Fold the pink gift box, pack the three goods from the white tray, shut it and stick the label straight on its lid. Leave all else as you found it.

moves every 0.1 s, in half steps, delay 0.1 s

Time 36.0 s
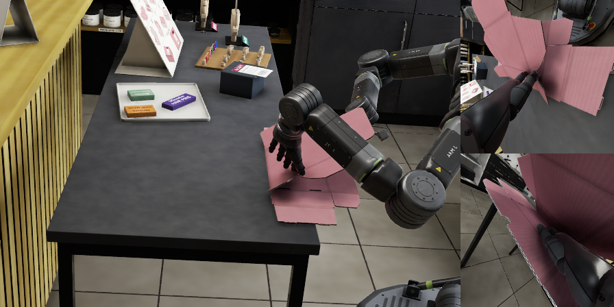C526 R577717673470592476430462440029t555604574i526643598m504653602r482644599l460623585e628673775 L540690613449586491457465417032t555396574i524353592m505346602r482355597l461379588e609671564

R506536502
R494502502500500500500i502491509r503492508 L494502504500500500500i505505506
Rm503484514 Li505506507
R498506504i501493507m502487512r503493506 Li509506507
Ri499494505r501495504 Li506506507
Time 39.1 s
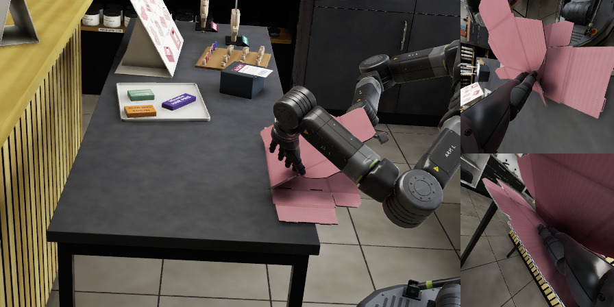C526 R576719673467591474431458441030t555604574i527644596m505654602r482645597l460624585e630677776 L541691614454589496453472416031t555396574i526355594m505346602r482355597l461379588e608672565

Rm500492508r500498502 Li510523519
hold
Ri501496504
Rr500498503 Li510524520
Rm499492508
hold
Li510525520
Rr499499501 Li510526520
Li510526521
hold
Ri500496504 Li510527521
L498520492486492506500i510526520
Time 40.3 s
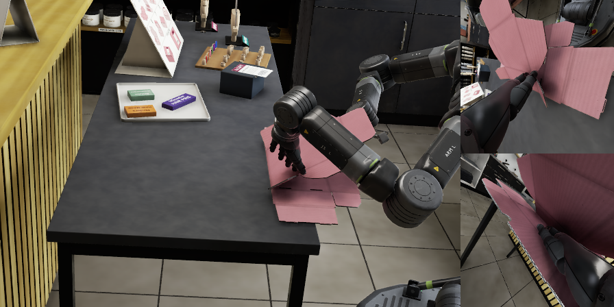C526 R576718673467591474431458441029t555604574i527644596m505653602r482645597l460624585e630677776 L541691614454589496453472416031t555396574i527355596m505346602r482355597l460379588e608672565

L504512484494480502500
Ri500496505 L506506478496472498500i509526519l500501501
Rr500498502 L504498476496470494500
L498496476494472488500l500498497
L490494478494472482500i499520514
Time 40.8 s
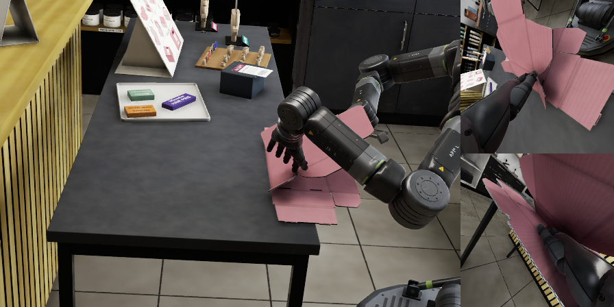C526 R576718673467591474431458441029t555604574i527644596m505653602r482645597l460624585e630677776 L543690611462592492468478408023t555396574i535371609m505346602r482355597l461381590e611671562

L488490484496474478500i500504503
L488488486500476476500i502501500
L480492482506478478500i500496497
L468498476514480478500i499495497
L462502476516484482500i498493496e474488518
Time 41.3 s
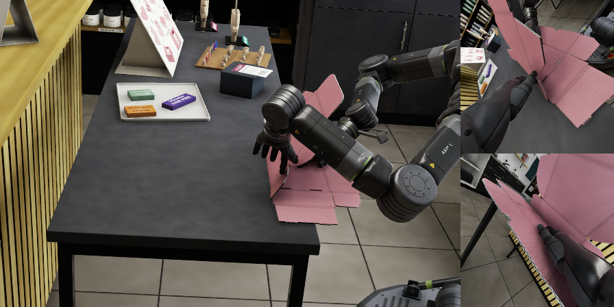C526 R576718673467591474432458441029t555604574i527644597m505653602r482645598l460624585e630677776 L540688606484598488485485402019t555396574i535379614m505346602r482355597l461380589e606669566

L464502480512490488500i494488493e478484514
L468498482506496496500i494487491e480486512
Ri499496505m498493508 L472496486i494489492
L474494486502500500500i497492493
Ri499496504 L474494486i499494494
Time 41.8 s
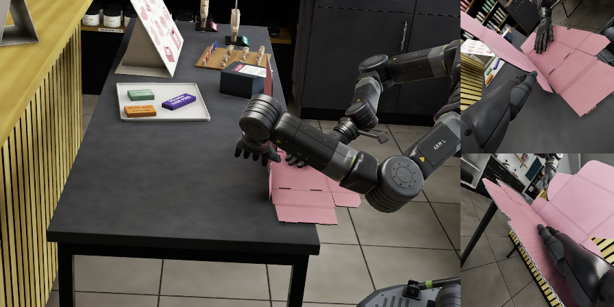C526 R576719673467591474432458441030t555604574i527644597m504654602r482645597l460624585e630677776 L531688601492600495490494401027t555396574i527362603m505346602r482355597l461380589e599666570

L476496478502500502500i500497496
Rm499494507 L480496466504500502500i500497497
Ri500495505m499493508 L486496466i500497496
Rm499492508 L494496482i500497496
Rm499489511 Li500497497
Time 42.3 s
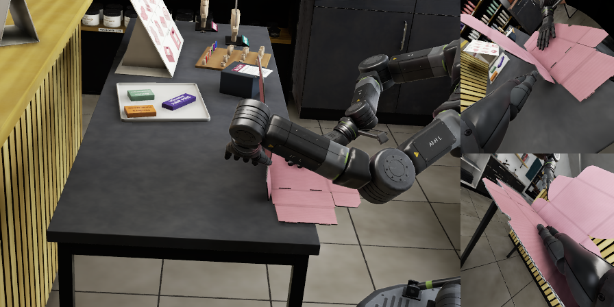C526 R576719673467591474432458441030t555604574i527644596m504654602r482645597l460624585e630677776 L526688594492600498490497400029t555396574i527358599m505346602r482355597l461379588e595664573

Rm499490510
Rm499493507
Li500499498
hold
Li500501500l499498497
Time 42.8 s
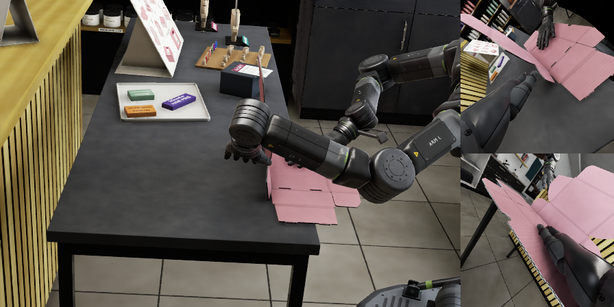C526 R576719673467591474432458441029t555604574i527643596m504654602r482645597l460624585e630677776 L526688594492600498490497401030t555396574i527356596m505346602r482355597l461379588e595664573

L500500500
hold
hold
Ri499495506 L502500504502500500500
R504518504 L504510510514500504500
R504522504m499492507 L508520518528500508500
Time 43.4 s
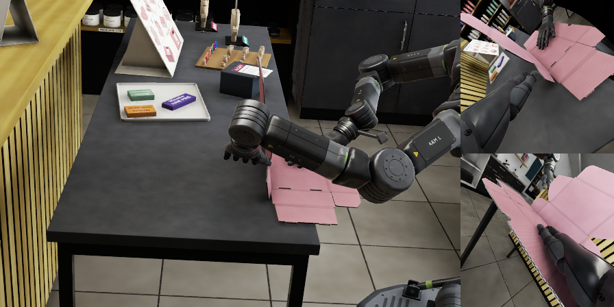C526 R576719673467591474432458441029t555604574i527644596m504654602r482645597l460624585e630677776 L526688594492600498490497400030t555396574i527357597m505346602r482355597l460380588e595664573

R502526504m499492508 L508528522536500510500
R502528504 L508528524540498512500
R504526504506502490500m499491509 L506530526540498512500
L506530524538500510500
Rt501499501i500494507m500491510r500497504l500501499 L506532526538500510500
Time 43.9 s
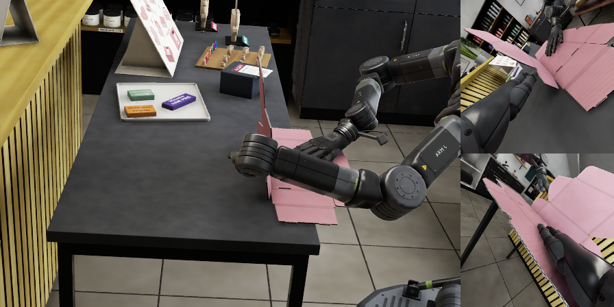C526 R576719672466590473432457441030t555605573i526645595m504654600r482646596l460624585e631678776 L527694600483595527490526404030t555396574i527357596m505346602r482355597l460380588e602673570

L508528524534500512500
R502524506t501498502m500490510 L522508520516508516500
Ri501494506m500490511 L534488516494516524500
Rm500489511r500496505 L534480514482516530500
Ri500494506 L526484514482514532500i500501501
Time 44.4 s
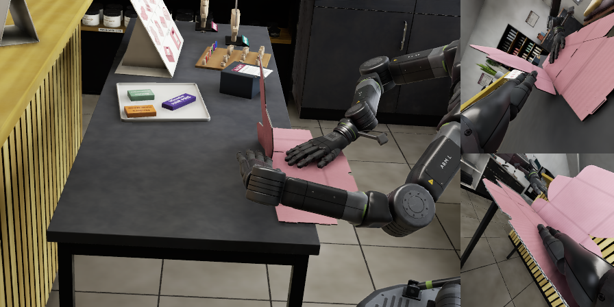C526 R576719672467590472432457441030t555604574i527645596m504654601r482646596l460624584e631678776 L531698606473585546480542411030t555396574i526357597m505346602r482355597l460379588e609681569

Rt502498502i500492508r500496504 L518486512482512532500
Rm500489511r500494506 L516488512482512532500i501501502
Rt503498502 L516488512480510532500
Rr500496503 L516490514478510528500e526492480
Rt502499501i500493508 L514494516472508522500i502499499
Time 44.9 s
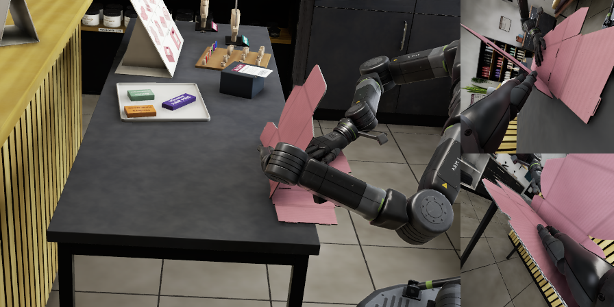C526 R576719672466590472432456441030t555604575i527644596m504654601r482645597l460624584e631678776 L536694609454581536462518409029t555396574i526358598m505346602r482355597l460379588e617682564

Rt501499501 L512498516466506516500i502498498
Rr500496505 L510498518462504510500
Rm499489511r500496504 L508494516462500504500i503499498
Rt501499501r500496505 L510490512462496498500i503499498
Ri499492508 L512490510460494496500i503499499
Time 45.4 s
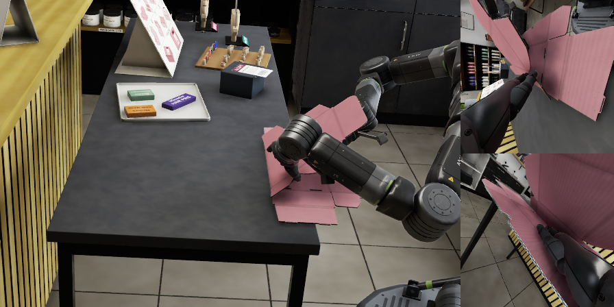C526 R576719672466590472432456441030t556604575i527644596m504654601r482645597l460624584e631678776 L538693612444582514457487410030t555396574i526356596m505346602r482355597l460379588e618675560

Rr500497504 L514494510460494496500i503500500
Rr500496505 L512502510462496498500i505500501
L510514510468498500500i506501501l500501500
Rm500489512 L506524508474500500500i511501501
L504526506i514501502l500498497
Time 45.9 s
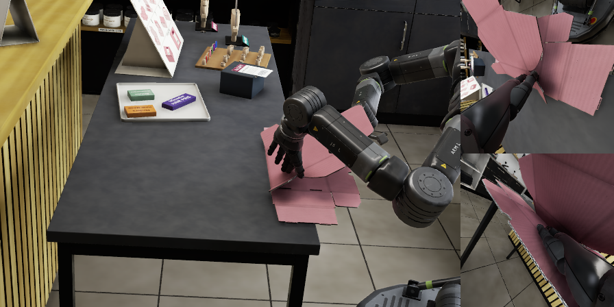C526 R576719672466590472432456441030t555604575i527644597m504654602r482645597l460624584e631678776 L540691612446583486462462416031t555396574i517355595m504346602r482355597l460379588e612668561

Ri500492508 L504524504i518501502
Rm500488512 L506522502488506502500i520501502
Rm500487512 L508518502i521503504
Li523502502
Li524505505
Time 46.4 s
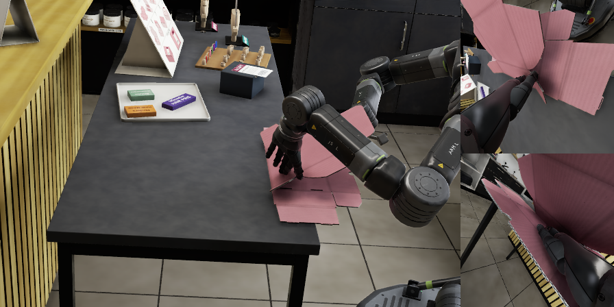C526 R576719672466590472432456441030t555604575i527643597m505653602r482645598l460624584e631679776 L540692613447583484463460416030t555396574i515356596m502346602r482355597l461380589e611668562

Rm499489510 Li525502501
Rt501500500r500496504 Li527502500
Li528501499
Li529502498
Rt501499500 Li531502498
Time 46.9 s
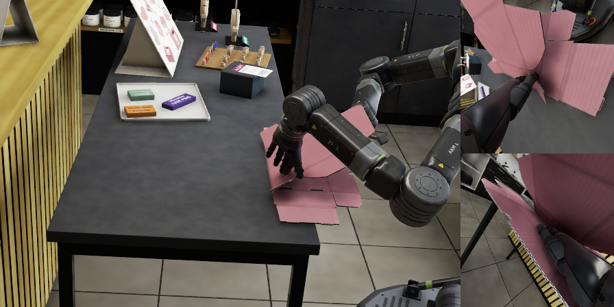C526 R576719672466590472432456441029t556604574i527643597m504653602r482645597l460624584e631679776 L540692613447584484463461416030t555396574i515357597m503346601r482355597l461380589e611668562

Rm499489511 Li531506501
Rt501499501 Li533505500
Rt500500501r500497504 Li534503498
Li533504501
Rt500500501i499492508
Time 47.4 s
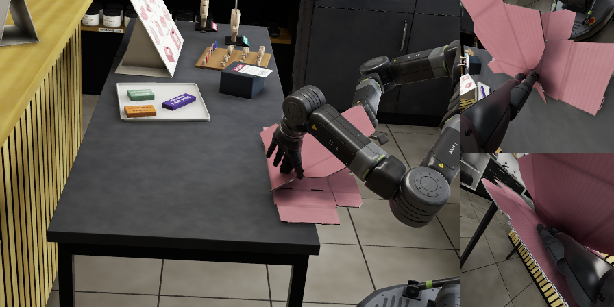C526 R576719672466590472432456441030t556604574i527643597m504653602r482645597l460624584e631679776 L540692613447583484463461416030t555396574i516356593m503346601r482355597l461380588e611668561

Rt501499501r500498502 Li533505503
Rt502499501
Rt501499501 Li533505503
Rt502499501r501496503 Li534503500
Rt501499501 Li533505503
Rr501496504 Li533504502
Rr500497503 Lt501500500i533506503
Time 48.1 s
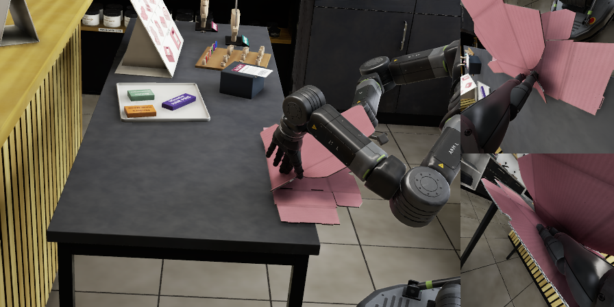C526 R576719672466590472432456441030t557604574i527643597m504653602r482645597l460624584e631679776 L540692613447583484464461416030t555396574i516356594m503346601r482355597l461379588e611668561

Rr500498503 Li533506503
Rr500497504 Li533506503
Rt500499500 Lt499500500i533506504
hold
Rt500500501m500489512
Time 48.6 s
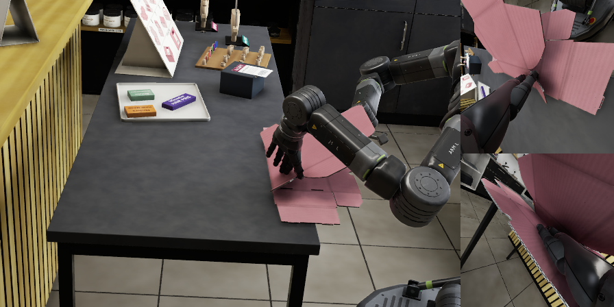C526 R576719672466590472432456441030t556604574i527643597m504653602r482645597l460624584e631679776 L540692613447583484463461416030t556396574i516356596m503346602r482355597l461379588e611668561

Rt500500501 Li533508505
Rt499500501 Li532509505
Rt499500501m499487512 Li533506502
Rm499488511 Li533507503
Rm499487512 Li533506502
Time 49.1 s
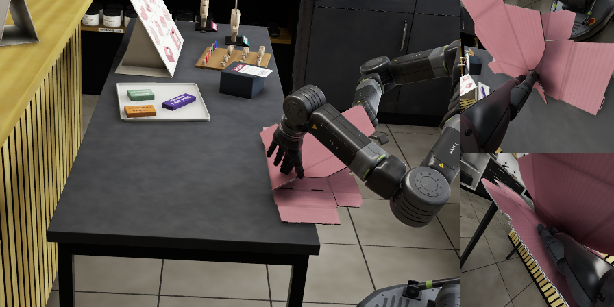C526 R576719672466590472432456441029t556604574i527643597m504653602r482645597l460624584e631679776 L540692613447584484463461416030t555396574i516357596m503346601r482355597l461379588e611668561

Ri500493508m500489511 Li533506502l500501500
hold
Li533507503l499498497
hold
Rm500489510
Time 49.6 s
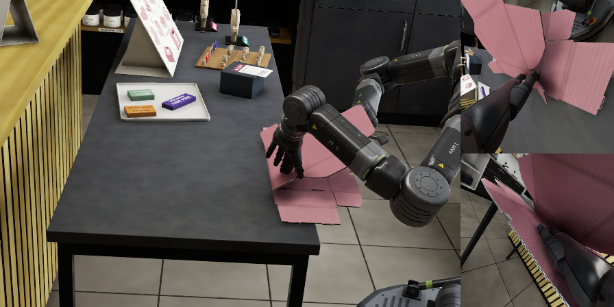C526 R576719672466590472432456441030t556604574i527644597m504654602r482645597l460624584e631679776 L540692613447584484463461416030t555396574i516357595m503346601r482355597l461381590e611668561

Rr501496504 Li533505502
hold
hold
Rm499489511 Li533506504
hold
hold
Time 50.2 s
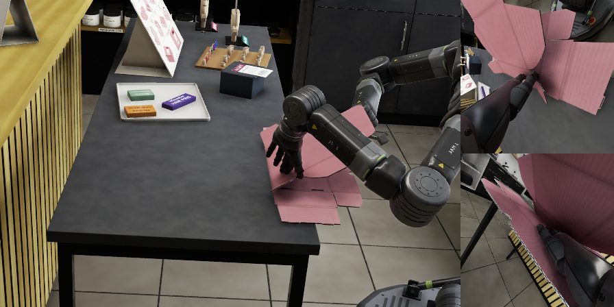C526 R576719672466590472432456441029t556604574i527644597m504653602r483645597l460624584e631679776 L540692613447583484463461416030t555396574i516356595m503346601r482355597l460380589e611668561

Li533505502
Ri500493507 Li533508504
hold
hold
Li533506502
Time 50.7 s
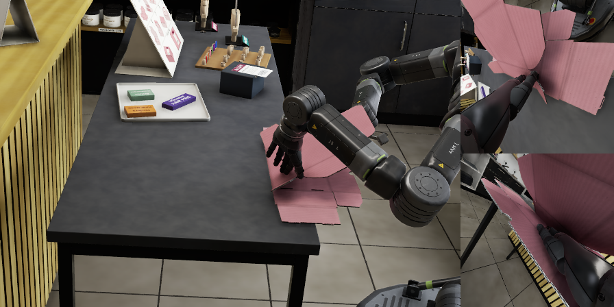C526 R576719672466590472432456441030t556604574i527644597m504653602r482645597l460624584e631679776 L540692613447584484463461416030t555396574i516357596m503346601r482355597l460380588e611668561

Rt499500500
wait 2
Li532506503
Rt499500501i499493507r500496505
Rt498500501 Li532507504
Rr500497505 L508512496492502498500
Rt500500501 L510500490500494490500
Rr500497503 L510490484504486484500m501501501
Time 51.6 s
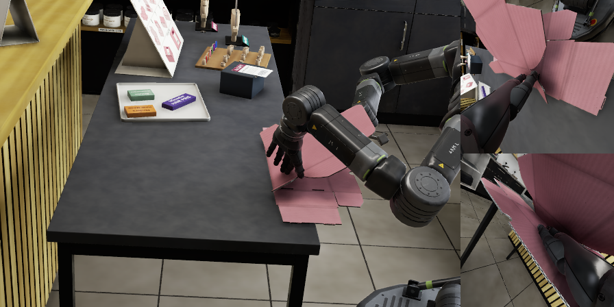C526 R576719672466590472432456441029t553604574i527643597m505653602r483645598l460624584e631679776 L541692613450585484464463414030t556396574i520357597m504346601r482355597l460379588e611668561

Rt500500501r500497503 L508486482504484482500i525506502
Rt501499500 L504490482504482480500i518504500
L498492484506480476500i511501498
Rt502499500r499498502 L492494486508478476500i504500499
Rt501500500 L488494486508478476500i498499500
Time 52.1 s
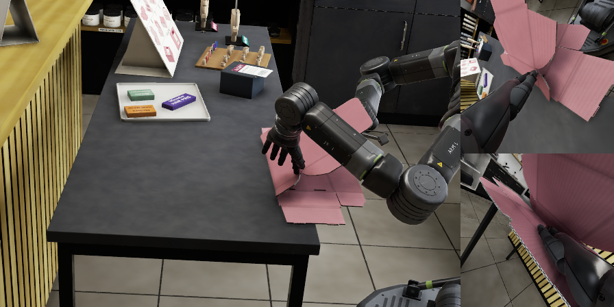C526 R576719672465590472433456441029t554604574i527643597m505653602r483644599l460624584e631679776 L542689608469594484476476406026t556396574i549363600m504347602r482355597l460379588e610667562

L482496482512478476500i495496498
Rt501500500m498490510r499498501 L472502478516480478500i493498500
Rr499498501 L466504478516484482500i493497498
Rt502499500r499498501 L468504484514490488500i490496498l500501500
Rt501499500i498494506m497490510r499498500 L474500490508496494500i490495496
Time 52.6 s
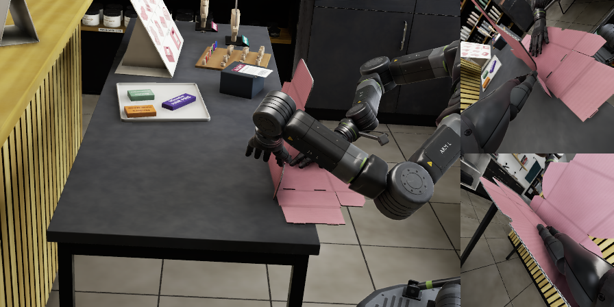C526 R576719672465590472433456441029t556604574i527643597m505653602r483644599l460624584e631679776 L537689603490599493489491401027t555396574i541361601m504347602r482355597l460379588e604668567

Rt502499500 L476500492i491497497l500498497
Rt501499500m497490510r499499499 L478498492500500500500i492499499
R500526506t500500501i498494507r499498500 L480496492i494500500
Rr499501498 L480496490500500500500i496500500
Rr499501498 L478496484502500500500i499496495l499497496e488480504
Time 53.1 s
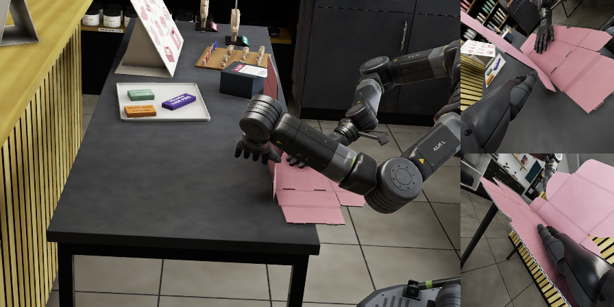C526 R576719672466590472433456441029t555604574i527644596m505654602r482644596l460624584e631679776 L532689601492600495490495401028t555396574i527361602m504347602r482355597l461380589e599668571

Rt501499501r500502497 L476496474e488474502
Rr501500502 L474494462502500500500
Ri499493508r501501501 L480496468502500500500
Rr501500502 L490496484
Rr500499502
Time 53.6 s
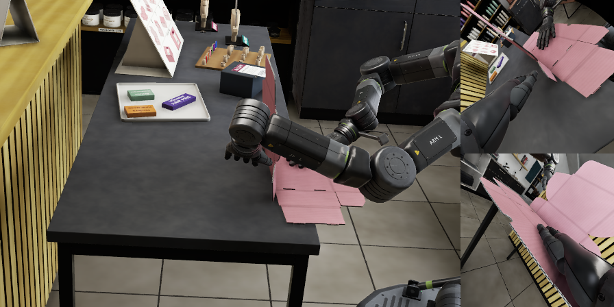C526 R576719672466590472433456441030t556604574i527644596m504654601r482646595l460624584e631679776 L526688594492600498490497401028t555396574i526359600m504347602r482355597l460379588e595663573

hold
Ri499492508
Rt501498502
Rr500498502
Ri499493507m498489511 L498500502
Rt500499501 Li500501500
